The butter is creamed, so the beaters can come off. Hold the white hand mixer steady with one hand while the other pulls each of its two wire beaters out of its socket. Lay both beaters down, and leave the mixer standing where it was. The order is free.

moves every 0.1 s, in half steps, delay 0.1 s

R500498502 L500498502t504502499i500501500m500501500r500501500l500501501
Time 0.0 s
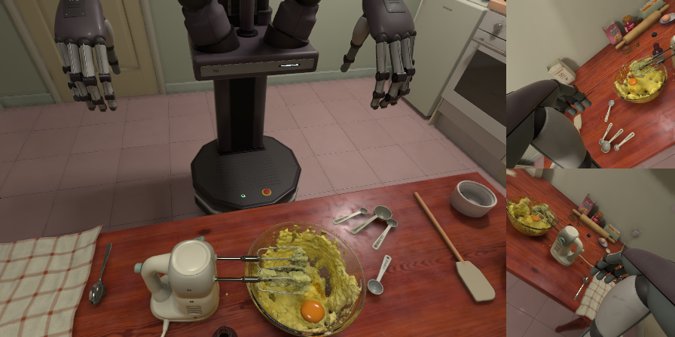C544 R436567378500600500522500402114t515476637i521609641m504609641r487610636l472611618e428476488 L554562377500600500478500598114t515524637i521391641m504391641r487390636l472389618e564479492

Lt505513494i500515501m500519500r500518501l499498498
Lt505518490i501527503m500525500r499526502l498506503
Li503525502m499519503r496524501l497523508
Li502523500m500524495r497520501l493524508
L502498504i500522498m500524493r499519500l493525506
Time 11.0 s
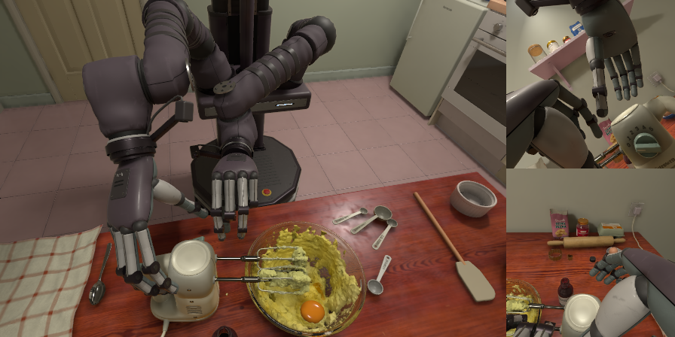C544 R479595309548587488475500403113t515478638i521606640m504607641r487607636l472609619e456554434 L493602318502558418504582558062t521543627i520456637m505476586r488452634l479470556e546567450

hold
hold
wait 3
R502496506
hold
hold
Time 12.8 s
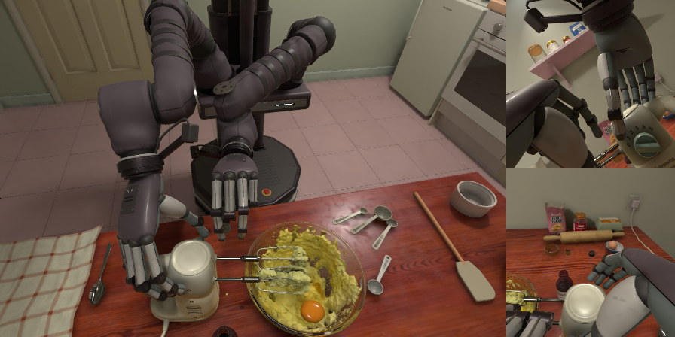C544 R479604309548587486472500404085t515494640i521592640m504595641r488595636l473594620e455552435 L493602318502558418504582558062t521543627i520456637m505476586r488452634l479470556e546567450

Rt500505500i500495500m500495500r500495500l500495500
Rt500505500i500495500m500495500r500495500l500495500
Rt500505500i500495500m500500499r500495500l500495500
Rt500502500i500495500m500501500r500495500l500495500
Rt501520500i500490499m500494499r500495500l500499500
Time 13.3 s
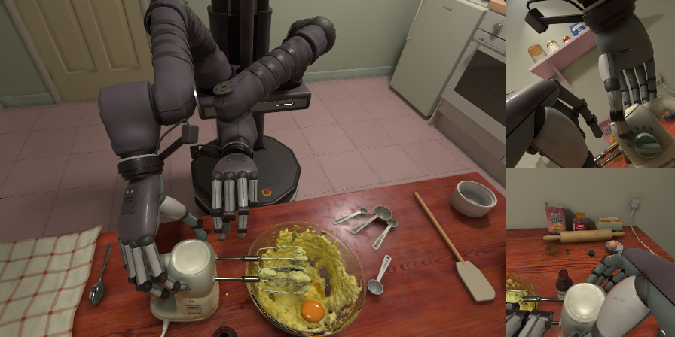C544 R479605309548587486472500404074t515500639i521585640m504591640r488587636l473586620e455552435 L493602318502558418504582558062t521543627i520456637m505476586r488452634l479470556e546567450

Rt502542494i499478496m500487498r500495500
Rt504558485i499468493m500482497r500492499
Rr501491499
Rt503555484i498466491m501479496l500499500
R504496502
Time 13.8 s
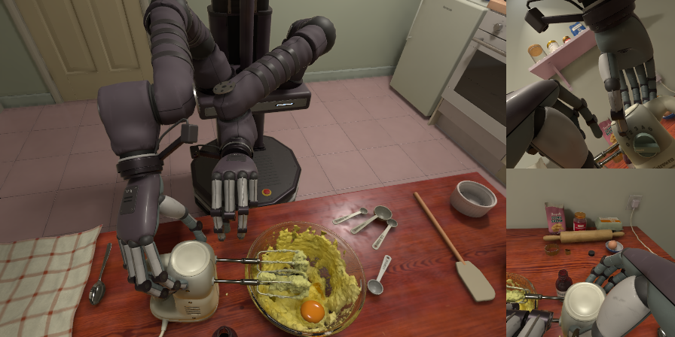C544 R479604309548587486472500404067t517505640i522585640m503591640r487586636l473585620e455552435 L493602318502558418504582558062t521543627i520456637m505476586r488452634l479470556e546567450

R504492504r501490499
R504488506i498466492l500499500
R503484512
R503484520
R502488530 L500496504
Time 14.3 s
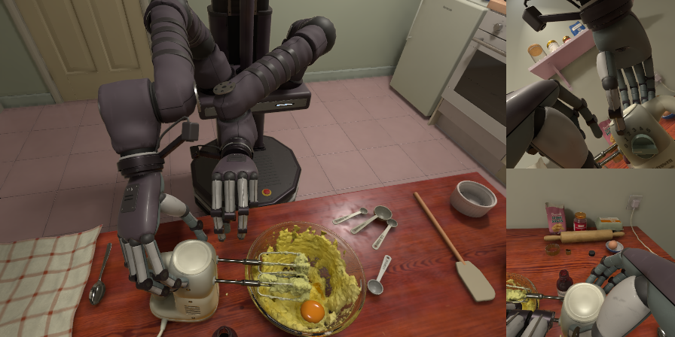C544 R480603310548587487472500404065t517507640i521583640m503590640r486585636l473584620e455552436 L493602318502558418504582558062t521543627i520456637m505476586r488452634l479470556e546567450

R500492534t501553484r502490498
R500496536
R502496532
R500498524
R501504516 L502498502
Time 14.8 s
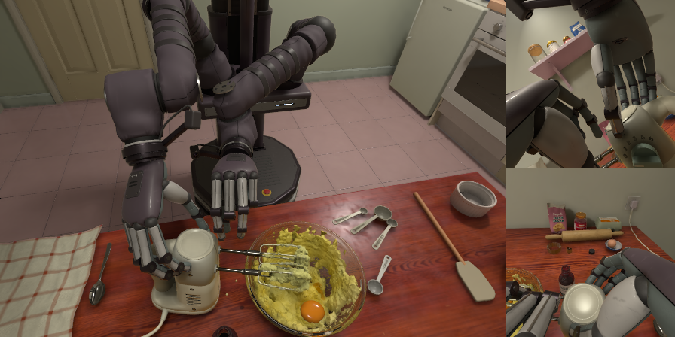C544 R480603315548587486472500404063t516508640i521583640m503589640r487585636l473584620e454544441 L493602318502558418504582558062t521543627i520456637m505476586r488452634l479470556e546567450

R501510510
R500516506
R498522506
Rt500552484
R500522506
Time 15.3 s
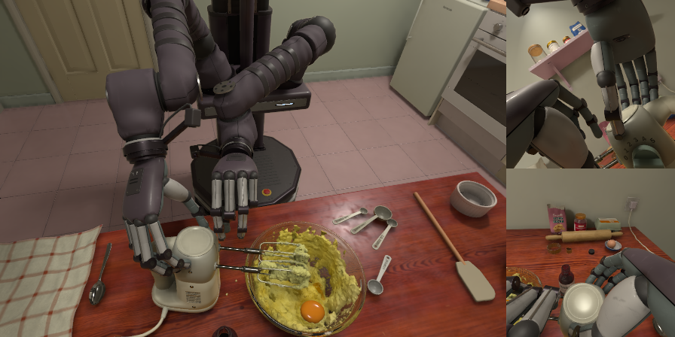C544 R479603316548586484472498404063t517508640i522583640m504589640r487585636l473584620e453542442 L493602318502558418504582558062t521543627i520456637m505476586r488452634l479470556e546567450

R502522506504500502500
hold
hold
Rt498552484
hold
hold
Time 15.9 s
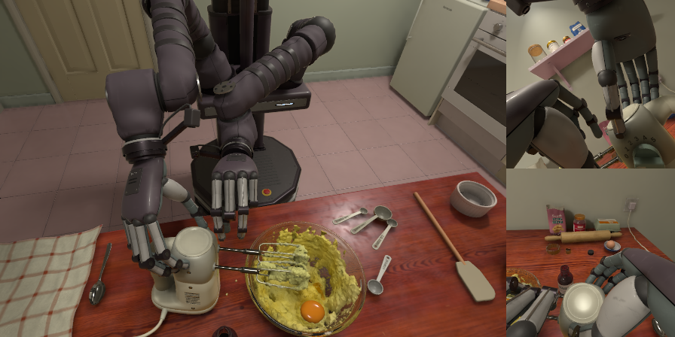C544 R479603316548586484472498404063t517508640i522583640m504589640r487585636l473584620e453542442 L493602318502558418504582558062t521543627i520456637m505476586r488452634l479470556e546567450

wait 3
R502522506 L502498498
R502522502 L502498494500504500500
R502522496t497552484r502490499 L501498486500506500500
R501522492 L502498476500510500500
R501522488 L504498470500512500500
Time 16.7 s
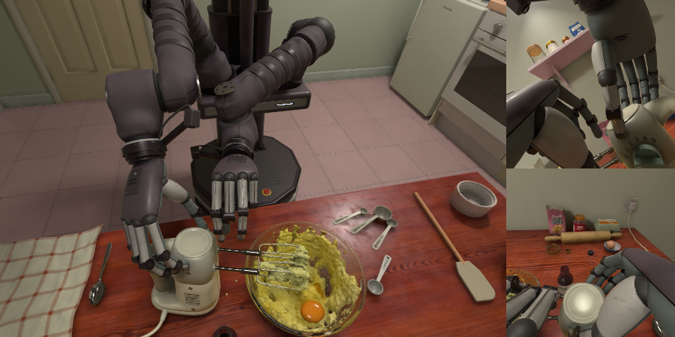C544 R479603315548586484472498404063t517508640i522583640m504589640r487585636l473584620e453543441 L493602317501558418505582558062t521543627i520456637m505476586r488452634l479470556e546568450

R501522486 L504498470500512500500
R501520488 L504496476498510500500
R499520492 L503498484498508500500
L501498492
Rt495552484m502480496
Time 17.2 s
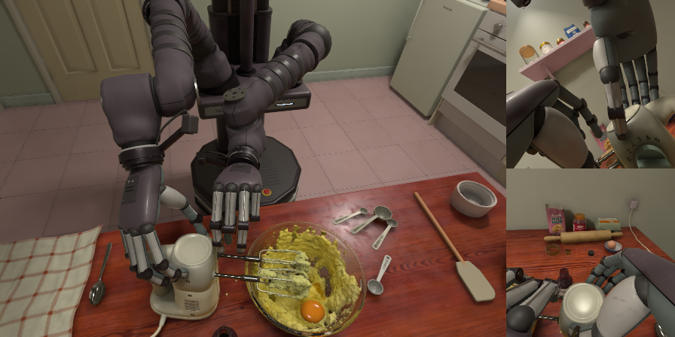C544 R479603312548586485472499404063t517508640i522583640m504589640r488585636l473584620e454547438 L493602311496558418509582557062t521543627i520456637m505476586r488452634l479470556e544571449

hold
hold
hold
hold
hold
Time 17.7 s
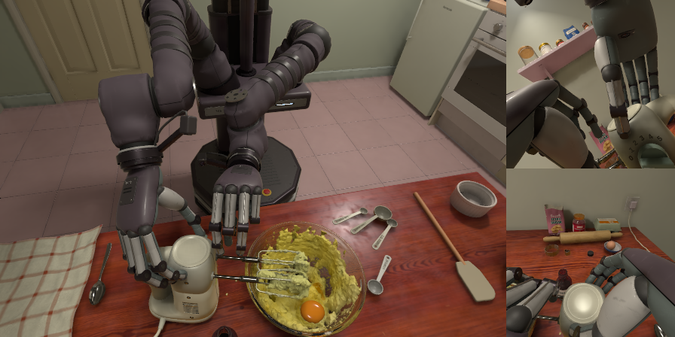C544 R478603312548586485471499404063t516508640i522583640m504589640r488585636l473584620e454548438 L493602311495557418510582557062t521543627i520456637m505476586r488452634l479470556e544572449

hold
hold
hold
hold
hold
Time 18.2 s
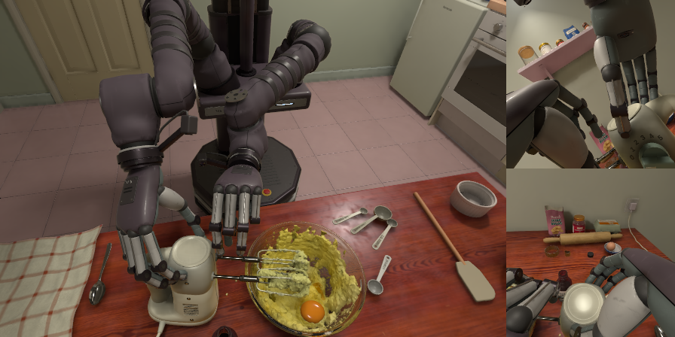C544 R479602311548586484471498404063t515508640i522583640m505589640r488586636l473584620e454548438 L493602311495557418509582557062t521543627i520456637m505476586r488452634l479470556e544572449

hold
hold
hold
hold
Rt500552484r501490499
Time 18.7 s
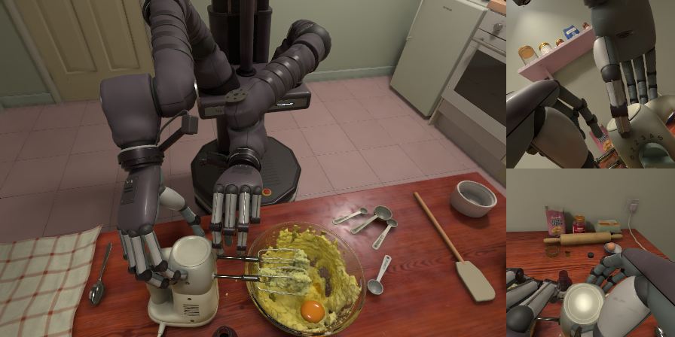C544 R479602311548586484472498404063t514508640i522583640m505589640r489586636l473584620e454548438 L493602311495557418509582557062t521543627i520456637m505476586r488452634l479470556e544572449

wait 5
Rt501552484r500490499
R500498502500500500500
hold
hold
hold
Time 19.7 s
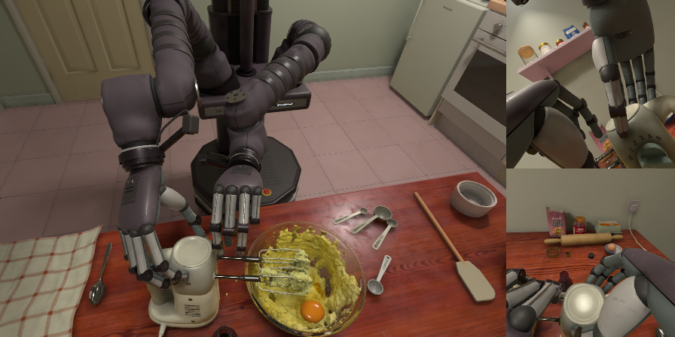C544 R479602311548586483472497404063t514508640i522583640m505589640r488586636l473584620e454547438 L493602311495557418509582557062t521543627i520456637m505476586r488452634l479470556e544572449

Rt503552484
R502496504500500500500
L502498502
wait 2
Rt502538492i498477495m500486498r501493499
R500498504t500511499i499493499m500496500r500498500
Rt500499500i500501500m500501500r500501500l500501500
Rt500497500i500503500m500503500r500504500l500504500
Rt500494500i500505500m500505500r500506500l500506500
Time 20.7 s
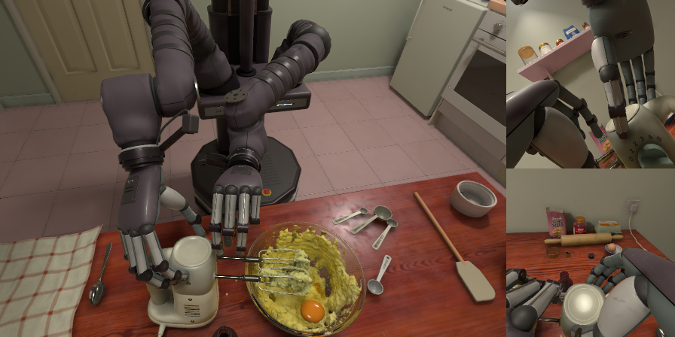C544 R479602311548586483472497404066t513506640i522583640m504591641r488586636l473584620e454547439 L493602311495557418509582557062t521543627i520456637m505476586r488452634l479470556e544572449

Rt501480499i499514500m500514500r500515500l500510500
R502498502t501484499i499514499m500515499r500510500
Rt501491499i498511499m500512498r500503500l500506500
R502500504t501499500m500505499r500496500l500504500
R500512504504500502500i499499501m499500500l500503500
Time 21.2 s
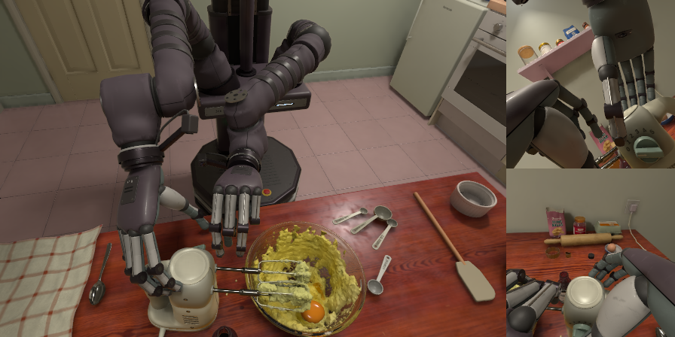C544 R479602311548586483472497404103t514488639i521603640m504609640r488600636l473596621e454547438 L493602311495557418509582557062t521543627i520456637m505476586r488452634l479470556e544572449

R500520504506502502500i499497501m500493501r500495500
R500520498i499496501m500489501r500495500
R502516494504504500500i499493501m500489501r500496500
R503510492504504500500i499492501m500489501
R505506490i500493501m500490501r500501500
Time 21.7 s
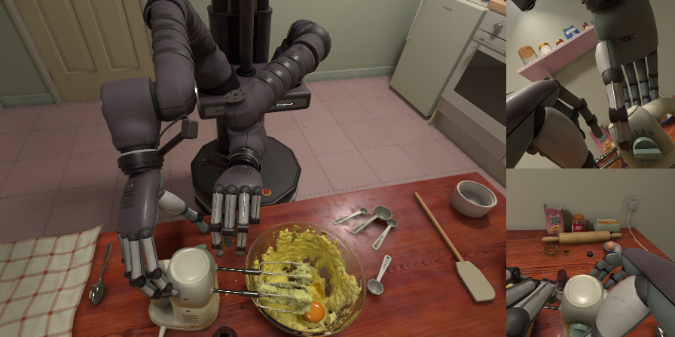C544 R478604310547587484471498404100t515489640i521603640m504604640r487594636l473599620e455549437 L493602311495557418509582557062t521543627i520456637m505476586r488452634l479470556e544572449

R505504488502504500500i500494500m500492500
R505500488
R503498492500504500500r500501500
R504496494i501500500
Rm500499500
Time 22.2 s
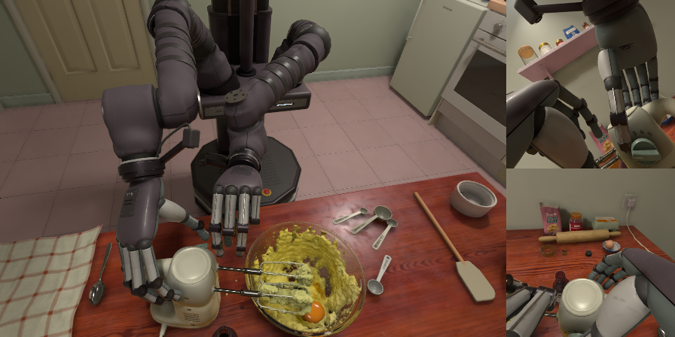C544 R479605307547587484468500405091t515489640i521595640m504595640r487595636l473599620e457553435 L493602311495557418509582557062t521543627i520456637m505476586r488452634l479470556e544572449

Rm500501500
Rm500503500
Rm500501500
hold
Rt500502500i500499500m500499500r500499500l500498500
R502498502500502500500t500506500i500495500m500495500r500495500l500495500
R504498500500504500500l500495500
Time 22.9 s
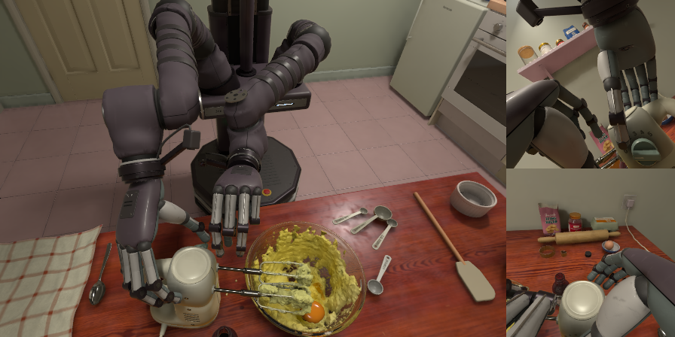C544 R479605307547587483467500405090t515490640i521594641m504595640r487595636l473597621e457554434 L493602311495557418509582557062t521543627i520456637m505476586r488452634l479470556e544572449

R506498500500506500500t500505500i500495500m500495500r500495500l500495500
R508498497500508500500t500505500i500495500m500499500r500495500l500495500
R508498499500508500500t500505500i500495500m500501500r500495500l500495500
Rt500505500i500495500m500501500r500495500l500495500
Rt500502500i500495500r500495500l500495500
